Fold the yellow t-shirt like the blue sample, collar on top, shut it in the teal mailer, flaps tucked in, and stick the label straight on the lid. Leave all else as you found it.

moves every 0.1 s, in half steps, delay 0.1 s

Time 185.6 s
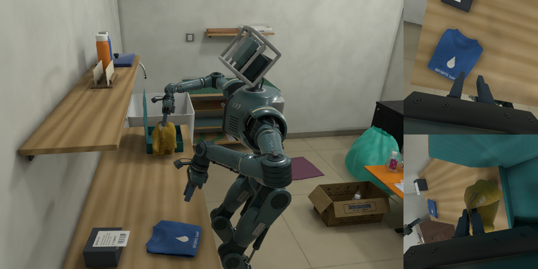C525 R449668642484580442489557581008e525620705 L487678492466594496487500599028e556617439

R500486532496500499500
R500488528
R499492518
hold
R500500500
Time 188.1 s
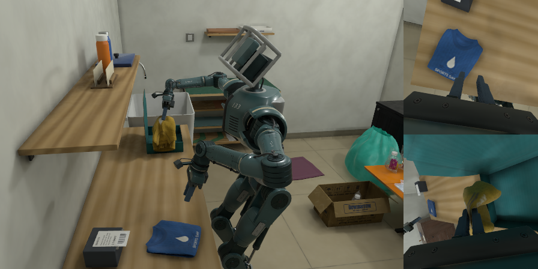C525 R447668661484578440489559580008e529620706 L487678492466594496487500599028e556617439

R494508542
R495510538
R493510533
R494512529
R494514525
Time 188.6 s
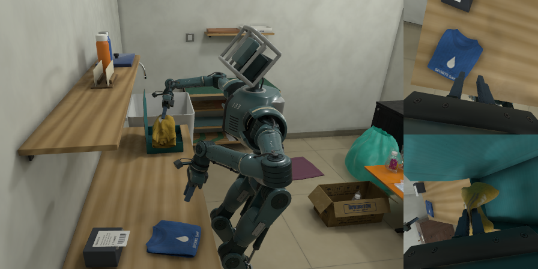C525 R445670672483578440489559580008e528620706 L487678492466594496487500599028e557617439

R497516524
R497520522502500498500
R495524520
R495528520502500500500
R497530520502500500500
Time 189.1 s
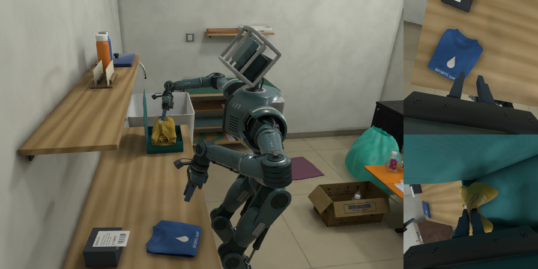C525 R444676678484579441489558580008e526621705 L487678491466594496487500599028e557617439

R498530518502500500500
R496530516504500501500
R496530516504500499500
R496528516
R498528518504500501500
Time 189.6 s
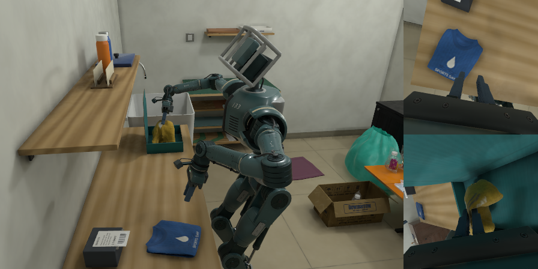C525 R443684682485580443489556582008e524622704 L487678492466594496487500599028e556617439

R498526518506500501500
R496524518506500499500
R495526520506500499500
R497526520506498501500
R498524518508498501500
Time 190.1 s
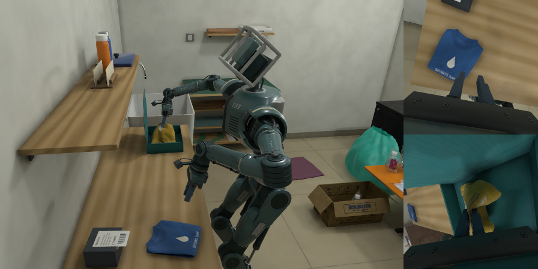C525 R442690687485583446489553584008e521623703 L487678492466594496487500599028e556617439

R498524516508500501500
R498524516508500501500
R496524514510500499500e488494496 Le500500502
R496522512510500499500
R497520510510500501500
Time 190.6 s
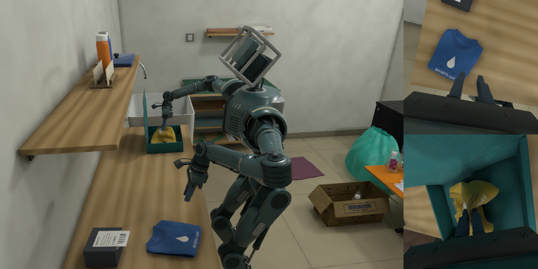C525 R441698692485587453488545588008e518624702 L487678492466594496487500599028e556617439

R499522510510500501500
R499522508512500502500
R499522508512500502500
R499522508512500502500
R497522508512500502500
